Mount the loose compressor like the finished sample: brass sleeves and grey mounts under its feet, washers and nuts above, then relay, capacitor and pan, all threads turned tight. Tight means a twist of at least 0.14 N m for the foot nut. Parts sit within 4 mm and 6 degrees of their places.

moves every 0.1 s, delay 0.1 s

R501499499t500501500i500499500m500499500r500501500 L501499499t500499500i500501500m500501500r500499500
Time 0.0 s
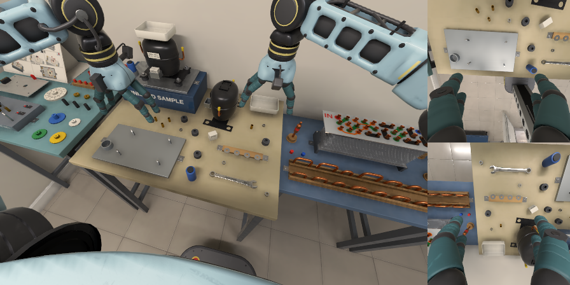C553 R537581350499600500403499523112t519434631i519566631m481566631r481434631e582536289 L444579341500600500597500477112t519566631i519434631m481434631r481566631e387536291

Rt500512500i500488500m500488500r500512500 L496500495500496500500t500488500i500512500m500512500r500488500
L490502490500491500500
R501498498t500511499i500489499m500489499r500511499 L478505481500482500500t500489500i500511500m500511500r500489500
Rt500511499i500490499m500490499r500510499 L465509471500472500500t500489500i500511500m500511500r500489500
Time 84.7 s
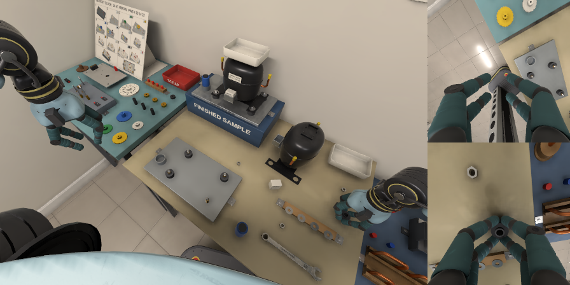C553 R601640289500600500566500424001t519494632i519511632m481509632r481493632e626557222 L419586323500600500591500542023t519520631i519480631m481480631r481520631e375556266

Rt500506498i500493497m500492497r500508497
Rt500507497i500491496m500490495r500510495
Ri500492496m500491496r500509496
hold
Ri500492497m500490496r500509496
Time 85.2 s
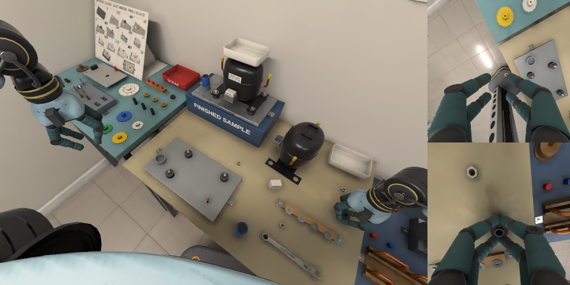C553 R601640289500600500566500424000t519495631i519509631m481507632r481494632e626557222 L419586323500600500591500542023t519520631i519480631m481480631r481520631e375556266

R498495499
R495487500
R483481501
R463482503
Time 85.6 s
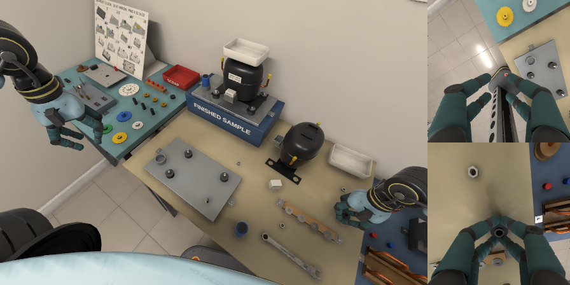C553 R600638289500600500566500424000t519496631i519509631m481507632r481494632e625557222 L419586323500600500591500542023t519520631i519480631m481480631r481520631e375556266

R446485505
R435489506500501500500e497521535
R430491506
R428492506
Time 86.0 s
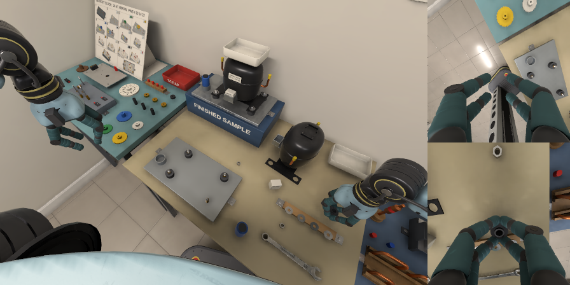C553 R586634290500600500565500424000t519496631i519508631m481507632r481494632e625560227 L419586323500600500591500542023t519520631i519480631m481480631r481520631e375556266

R428492506
R428492506500500500500
R428492506
R428492506500501500500
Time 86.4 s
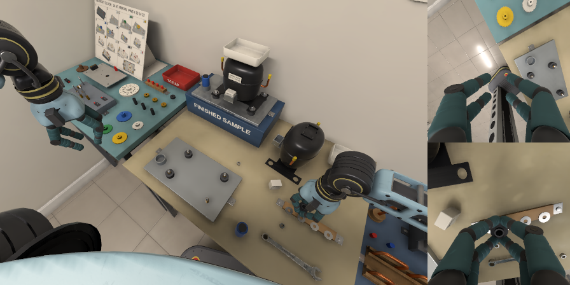C553 R566632292500600500565500424000t519496631i519508631m481507632r481494632e621570243 L419586323500600500591501542023t519520631i519480631m481480631r481520631e375556266

R428492505
R428492505
R428492505
R428492506e442513551
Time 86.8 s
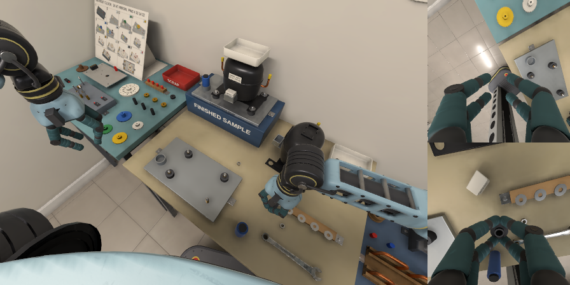C553 R541629295500600500564500423000t519496631i519508631m481507632r481494632e609580262 L419586323500600500591501542023t519520631i519480631m481480631r481520631e375556266

R428492506e441501550
R428492506501501500500e439495546
R429492505e437493540
R430492505e437486535
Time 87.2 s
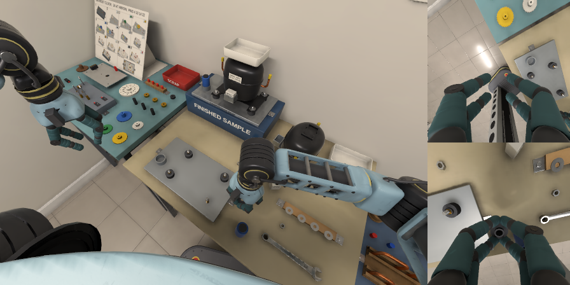C553 R518627298501600500564499423000t519496631i519508631m481507632r481494632e590582279 L419586323500600500591501542023t519520631i519480631m481480631r481520631e375556266

R439496504e444487526
R454503503
R471507501
R486506500
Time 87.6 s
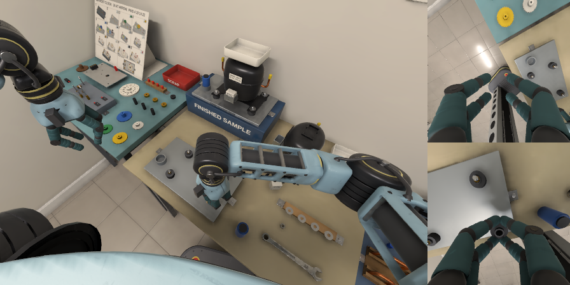C553 R498625299501600500563499422000t519496631i519508631m481507632r481494632e572579288 L420586323500600500591500542023t519520631i519480631m481480631r481520631e376556266

R495504500
hold
hold
hold
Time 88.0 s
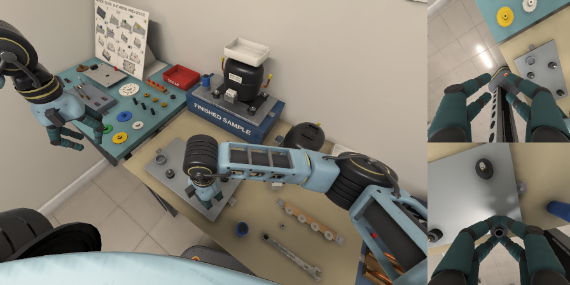C553 R494627300501600500563500422000t519496631i519508631m481507632r481494632e569579289 L420586323500600500591500542023t519520631i519480631m481480631r481520631e375555266

hold
R501503499
R501507499
R501510499
R501511499
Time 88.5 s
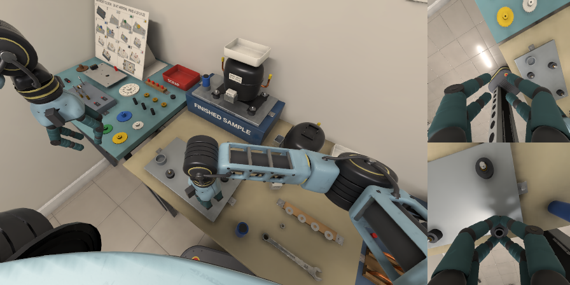C553 R494628300500600500563500422000t519496631i519508631m481507632r481494632e569579289 L420586323500600500591500542023t519520631i519480631m481480631r481520631e375556266

R502509499
R502506500
R501503500
R499502500
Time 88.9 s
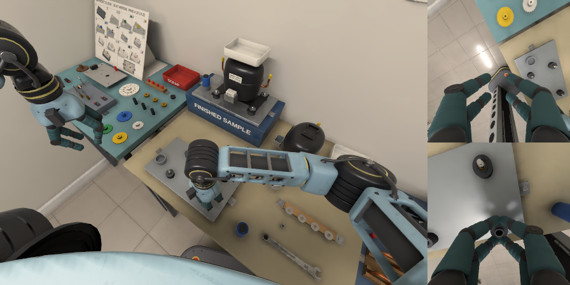C553 R494631300500600500563500422000t519496631i519508631m481507632r481494632e569580288 L420586323500600500591500542023t519520631i519480631m481480631r481520631e375556266

R498501499
R498501498
R499501497
R500502496
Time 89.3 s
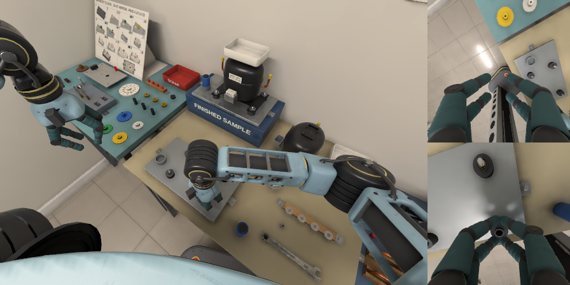C553 R493632300500600500563500422000t520496631i519508631m481506632r481495632e569580288 L420586323500600500591500542023t519520631i519480631m481480631r481520631e375556266

R502502496
R503502497
R503502498
R503503500
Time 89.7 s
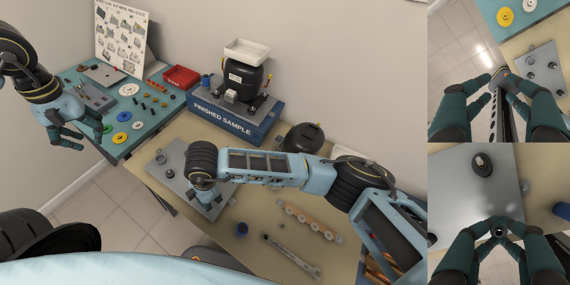C553 R494632300500600500563500422000t520496631i519508631m481506632r481495632e569580288 L420586323500600500591500542023t519520631i519480631m481480631r481520631e375556266

hold
R502503501
R501504500
R499503499
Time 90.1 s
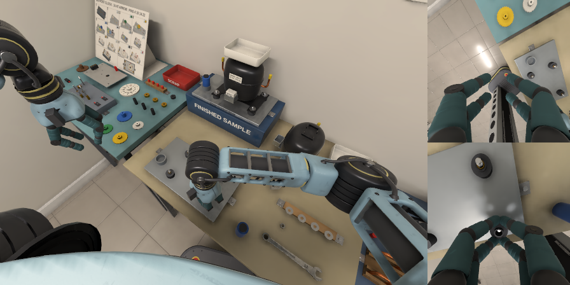C553 R494632300500600500563500422000t520496631i519508631m481505632r481495632e570581288 L420586323500600500591500542023t519520631i519480631m481480631r481520631e376556266

hold
hold
hold
hold
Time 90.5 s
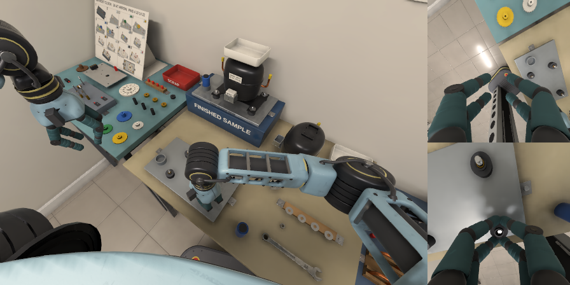C553 R494633300500600500563500422000t520496631i519508631m481505632r481495632e569581288 L420586323500600500591500542023t519520631i519480631m481480631r481520631e375556266

R500504499
R500508498
R500510498
R500509498
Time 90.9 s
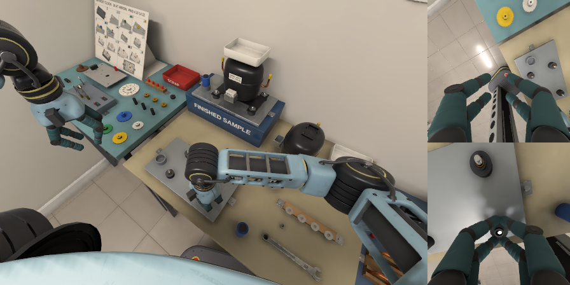C553 R494634300500600500563500422000t520496631i519508631m481505632r481495632e569581288 L420586323500600500591500542023t519520631i519480631m481480631r481520631e375556266

R500506499
hold
hold
hold
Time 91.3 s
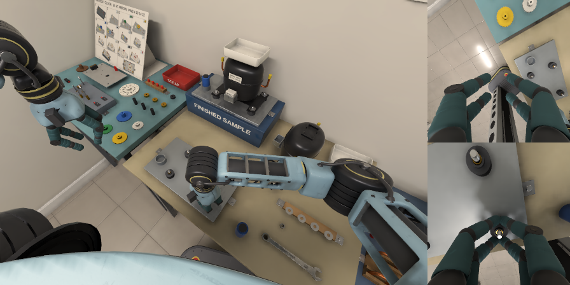C553 R494637300500600500563500422000t520496631i519508631m481505632r481495632e569582287 L420586323500600500591500542023t519520631i519480631m481480631r481520631e375556266

hold
Rt499503498i500494497m500495497r500506497
R500500499t499495500i500501499m500503499r500498499
R500501499t499487500i500509499m500511499r500488499
Rt499485501i500511500m500513500r500486500
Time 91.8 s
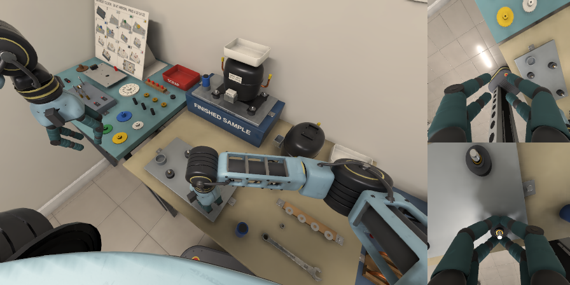C553 R494637300500600500563500422000t520494631i519509631m481508631r481494631e569582287 L420586323500600500591500542023t519520631i519480631m481480631r481520631e375556266

Rt499487500i500511500m500513500r500486500
R501498498t500494500i500508500m500509500r500493500
R501491499t500499500i500503500m500503500
R501482499
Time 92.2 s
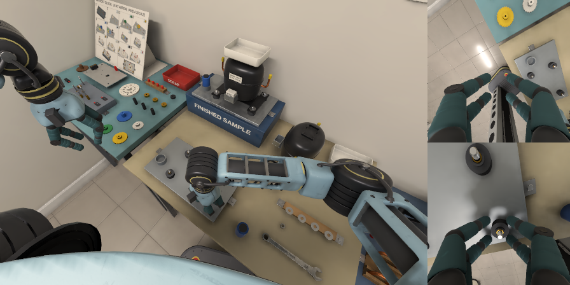C553 R494637300500600500563500422026t519479631i519521631m481521631r481480631e569582287 L420586323500600500591500542023t519520631i519480631m481480631r481520631e375556266

R501469499i500499500m500499500
R501457499
R501449499
R501449498e498470512
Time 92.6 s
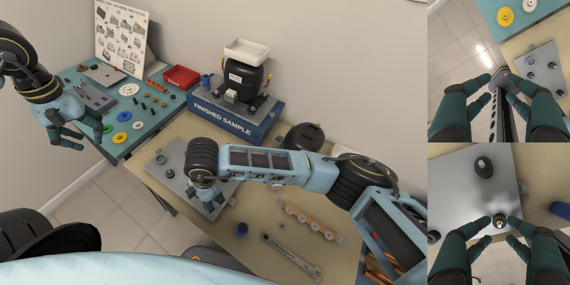C553 R494627300500600500563500422024t519480631i519521631m481520631r481480631e569579289 L420586323500600500591500542023t519520631i519480631m481480631r481520631e375556266

R501464498e499474510
R501483499
R501496499
hold
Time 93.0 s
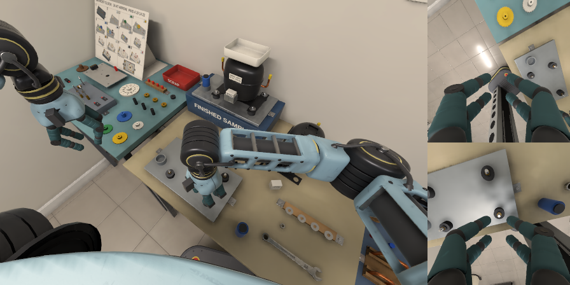C553 R494616300500600500563500422024t519480631i519520631m481520631r481480631e569572292 L420586323500600500591500542023t519520631i519480631m481480631r481520631e375556266

hold
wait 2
R500500499 B500501500
B500509500
B500521501
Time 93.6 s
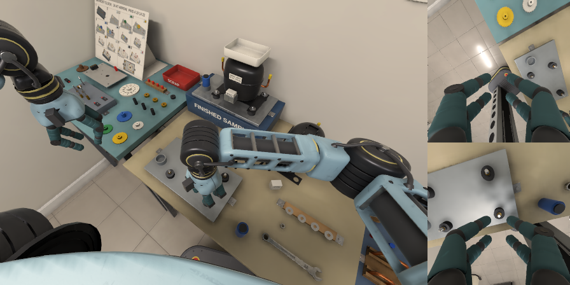C553 R494617300500600500563500422024t519480631i519520631m481520631r481480631e569571292 L420586323500600500591500542023t519520631i519480631m481480631r481520631e375556266

B500531501
B500533501
B500527500
hold
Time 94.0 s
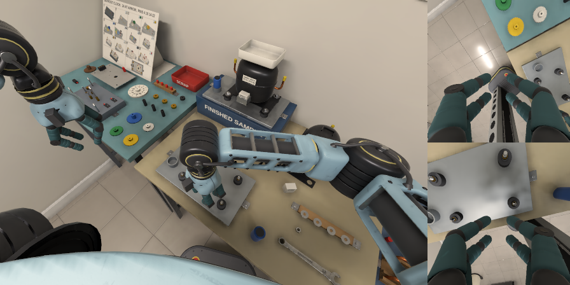C553 R494617300501600500563500422024t519480631i519520631m481520631r481480631e571572291 L420586323500600500591500542023t519520631i519480631m481480631r481520631e378556265

hold
hold
hold
L496501500500500499500
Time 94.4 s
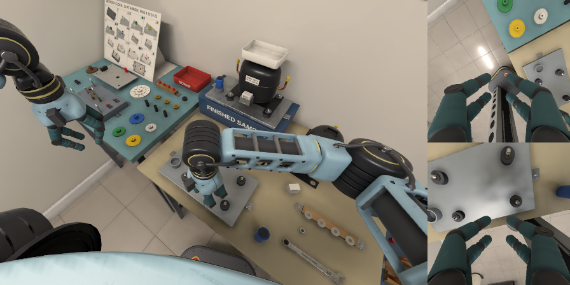C553 R494617300500600500563500422024t519480631i519520631m481520631r481480631e569572292 L420585323499600500591501542023t519520631i519480631m481480631r481520631e375555266

hold
hold
hold
hold
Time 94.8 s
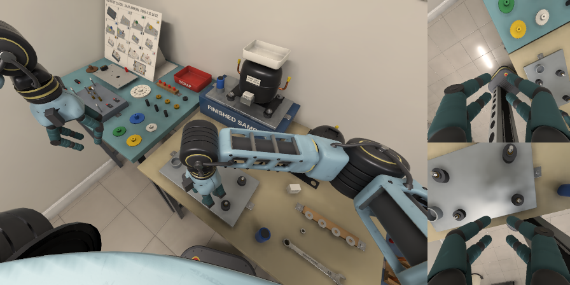C553 R494617300500600500563500423024t519480631i519520631m481520631r481480631e569572292 L420586323500600500591500542023t519520631i519480631m481480631r481520631e376556266

R502490499t500488500i500511500m500512500r500488500e501490503
R503480501500502500500t500476500i500523500m500523500r500477500e504480505
R516471507500512500500t500474500i500526500m500526500r500474500e515474504 L499500499
R532468515499524501500e531469500
